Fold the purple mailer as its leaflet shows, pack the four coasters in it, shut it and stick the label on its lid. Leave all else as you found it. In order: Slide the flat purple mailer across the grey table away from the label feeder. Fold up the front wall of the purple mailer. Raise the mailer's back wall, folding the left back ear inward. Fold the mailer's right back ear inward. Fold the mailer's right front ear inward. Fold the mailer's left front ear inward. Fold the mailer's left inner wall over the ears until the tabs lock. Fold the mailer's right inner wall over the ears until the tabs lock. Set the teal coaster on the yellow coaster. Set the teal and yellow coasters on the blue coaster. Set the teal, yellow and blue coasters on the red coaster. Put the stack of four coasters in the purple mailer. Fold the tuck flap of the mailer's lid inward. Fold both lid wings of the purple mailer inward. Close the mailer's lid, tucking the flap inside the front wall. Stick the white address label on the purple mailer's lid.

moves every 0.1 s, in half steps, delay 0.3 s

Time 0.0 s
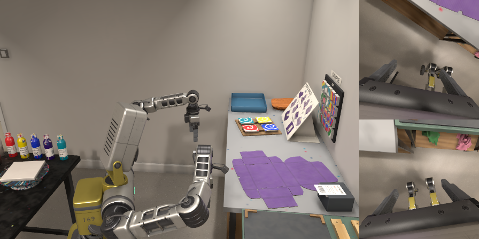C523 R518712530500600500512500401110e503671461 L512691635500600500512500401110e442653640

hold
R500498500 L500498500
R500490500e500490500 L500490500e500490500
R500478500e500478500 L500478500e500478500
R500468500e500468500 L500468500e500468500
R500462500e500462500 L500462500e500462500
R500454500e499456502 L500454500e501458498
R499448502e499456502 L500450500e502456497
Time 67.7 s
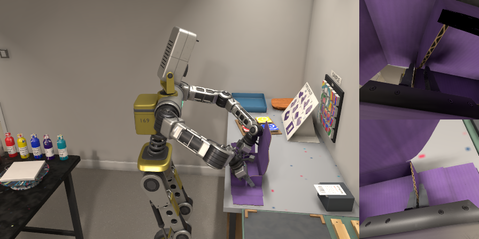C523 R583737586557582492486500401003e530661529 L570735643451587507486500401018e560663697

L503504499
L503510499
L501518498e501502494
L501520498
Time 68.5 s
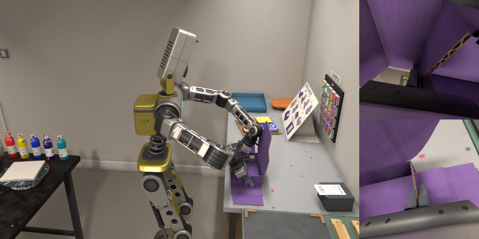C523 R583737586557582492486500401003e530661529 L570737644452588507486500401009e561663697

L501530503501500503503
hold
L502528501
L500522500
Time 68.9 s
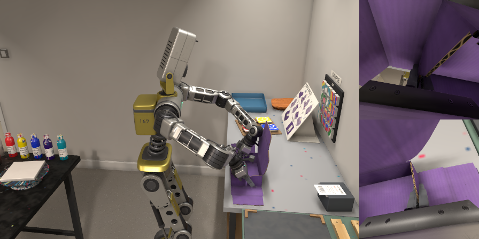C523 R583737586557582492486500401003e530661529 L570737644452588507486500401010e561663697

L500518500
L499516502
hold
hold
L500502500501500503505
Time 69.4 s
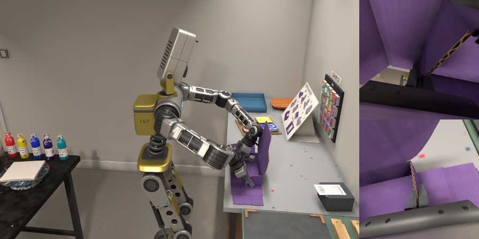C523 R583737586557582492486500401003e530662529 L570737644453588506486500401011e561663697

L500490500
L500488500
hold
hold
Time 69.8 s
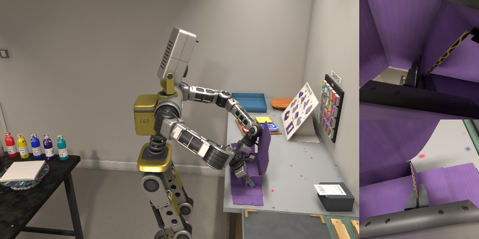C523 R583737586557582492486500401003e530662529 L570736644452588507486500401016e561662697

hold
hold
L502502501500500500493
hold
hold
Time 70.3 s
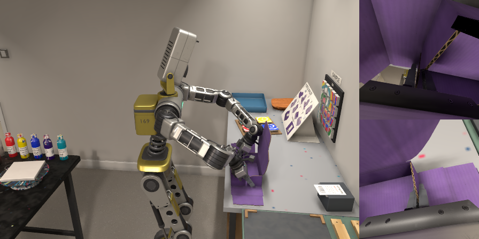C523 R583737586557582492486500401003e530661529 L570735644452587507486500401016e561662698

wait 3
L501508498
L501516498
L500522500
L500522500
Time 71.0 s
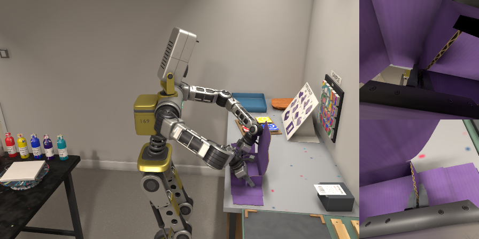C523 R583737586557582492486500401003e530661529 L570736644452587507486500401008e561662698

L500526500
L500532500
L500536500
hold
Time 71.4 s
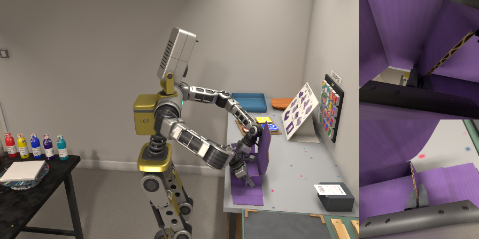C523 R583737586557582492486500401003e530661529 L570737644452588506486500401008e560663697

L500534500501500503503
hold
L500528500
L500520500
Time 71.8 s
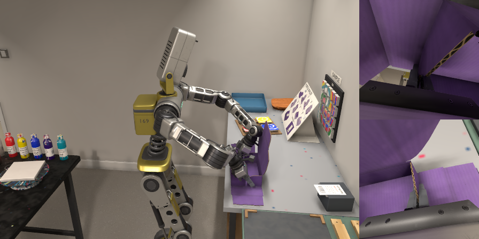C523 R583737586557582492486500401003e530661529 L570737644452588507486500401009e560663697

L500516500
hold
hold
L500498500501500503511
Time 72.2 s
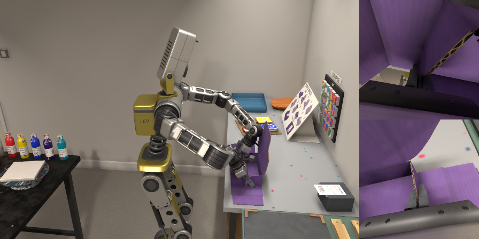C523 R583737586557582492486500401003e530662529 L570737644453588506486500401010e561663697

L500476500500500500500e504478509
L514444497498500485500
L531420495494500466500
L541414494491500457500
L541422497486498457500
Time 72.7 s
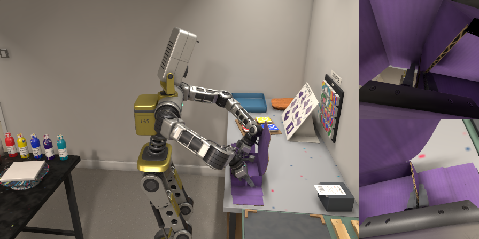C523 R583737586557582492486500401003e530662529 L570733644454589506486500401021e561658700

L534442502481498465500
L522462506482498475500e485468552
L513482505489498487500e491484532
L506494501496500495500e496494511
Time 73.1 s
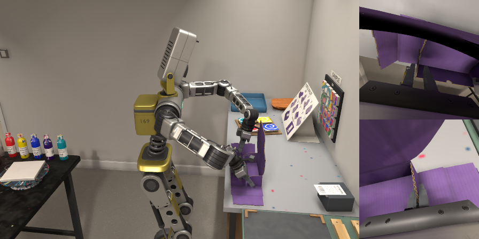C523 R583737586557582492486500401003e530661529 L578715643484599498487496401021e560646712

L503502499
hold
hold
L502502501
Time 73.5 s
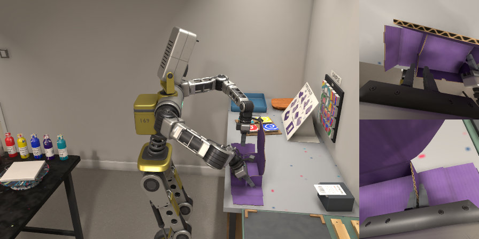C523 R583737586557582492486500401003e530662528 L580712644494599490487490401021e559643716

hold
hold
L512506535489500498507
L522510569479498497500
L523514583472498497500
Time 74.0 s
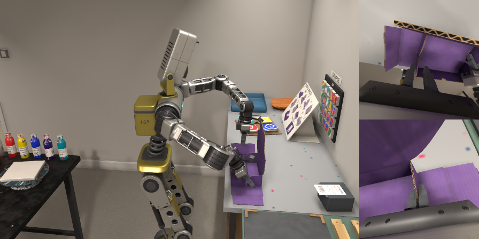C523 R583737586557582492486500401003e530662528 L581711645494599491487490401021e559643716

L519518577470500499500
L516528575469500500500
L512540565470500503500
L506550529482500503500e477524523
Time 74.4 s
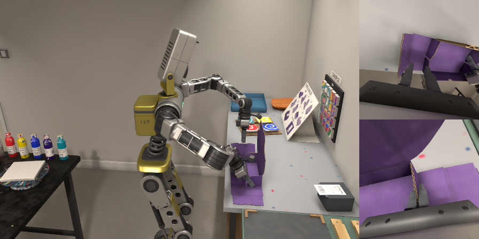C523 R583737586557582492486500401003e530662528 L584714661496596472487471405028e548649736

L502556489495500501497
L498556473
L497552477500500500497
L499532486
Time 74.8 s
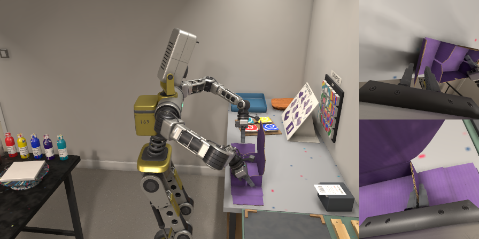C523 R583737586557582492486500401003e530662528 L586724668494590458487457410025e542655742

L501512494500500500497
hold
L500500500500500500497
hold
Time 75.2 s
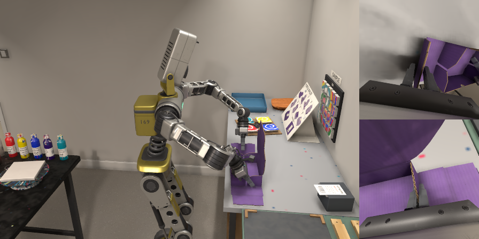C523 R583737586557582492486500401003e530662528 L585731665494590458487457410019e544658740

L503500499502498501497
hold
L503502499500500500497
hold
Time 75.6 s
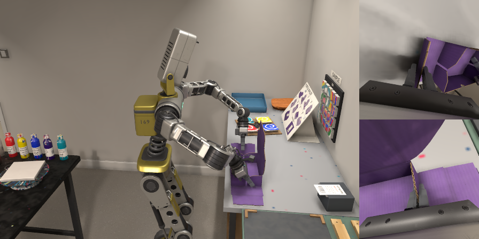C523 R583737586557582492486500401003e530662528 L585731665494591458488458410013e544658740

L500502500500500500497
hold
L501500498500500500497
L503500499
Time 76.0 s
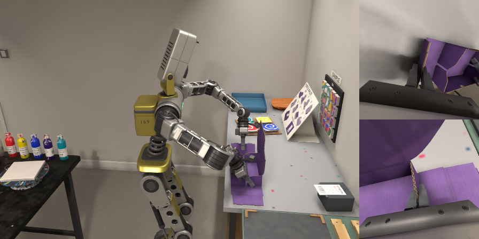C523 R583737586557582492486500401003e530662528 L585731665495591458488458410005e544658740

hold
L502496497504500500500
L501490494509500501500
L502480489515500498507
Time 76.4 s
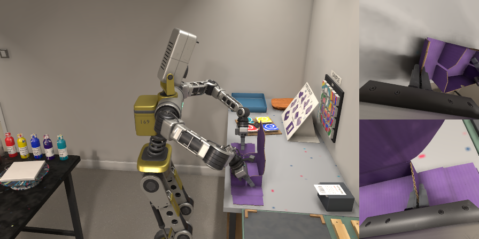C523 R583737586557582492486500401003e530662528 L585731665495591458488458410002e544658740

L500472484523502497500
L500464477527502498500
L497458470528500496500
L496458460527500498500e538458444
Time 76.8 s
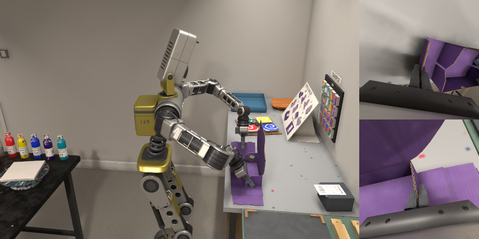C523 R583737586557582492486500401003e530662528 L585727663496595470487470405002e548654736

L495460453524500498500
L495466450520500498500
L494472448517500499500
L494482448513500498500
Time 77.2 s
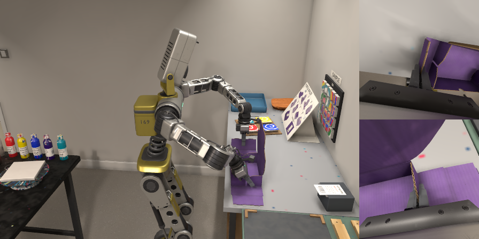C523 R583737586557582492486500401003e530662528 L584718656499600492487492401002e555645724

L495488453507500500500
L497494466503500499500
L500500481
L502504504
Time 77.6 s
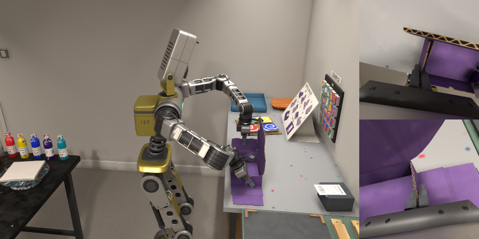C523 R583737586557582492486500401003e530662528 L583713646500600503487503401002e560642711

L505506526498500499523
L509508540
L509506547497500501500e486494543
L510488562482500503500
